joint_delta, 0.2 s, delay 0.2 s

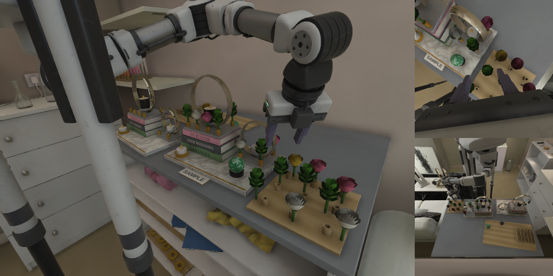R joints 37 109 100 108 83 98 -158, 328 -452 151, 39 13 -91, 29 -96 -1, 57. Torso joints 664. Base. Camera -133 -405 351, 88 26 -39, 25 -96 -7

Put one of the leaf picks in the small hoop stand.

R617462544355515501501500 B500500500
